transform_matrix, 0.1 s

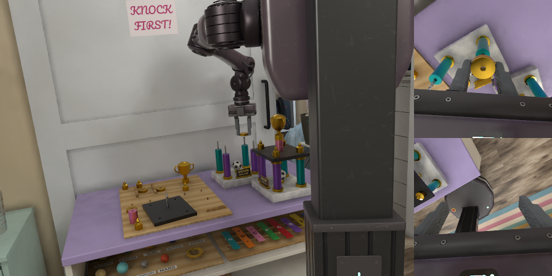R 407 -178 335, 0 0 -100, 0 -100 0, 110. L 618 215 185, 0 0 -100, -17 -99 0, 37. Base. Camera -740 181 459, 97 14 -21, 12 -99 -9
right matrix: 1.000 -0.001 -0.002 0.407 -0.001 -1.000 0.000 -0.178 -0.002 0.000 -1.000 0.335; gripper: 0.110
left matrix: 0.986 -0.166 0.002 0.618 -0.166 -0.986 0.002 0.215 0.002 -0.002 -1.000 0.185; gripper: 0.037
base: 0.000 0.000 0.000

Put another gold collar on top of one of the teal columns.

right matrix: 1.000 0.000 -0.003 0.407 0.000 -1.000 0.000 -0.177 -0.003 0.000 -1.000 0.335
left matrix: 0.986 -0.166 -0.005 0.619 -0.166 -0.986 -0.004 0.216 -0.004 0.005 -1.000 0.179; gripper: 0.029
